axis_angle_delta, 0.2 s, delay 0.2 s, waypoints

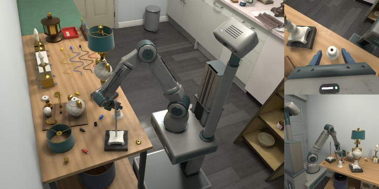R 378 -207 112, -46 -44 -77, -68 74 -1, 66. Base. Camera 659 859 1204, -29 -68 -67, -94 35 5

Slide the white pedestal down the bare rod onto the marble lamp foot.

position: -0.9 -0.9 -3.8; rotation: 0.60 -0.77 0.21 0.4
base: 0.0 0.0 0.0
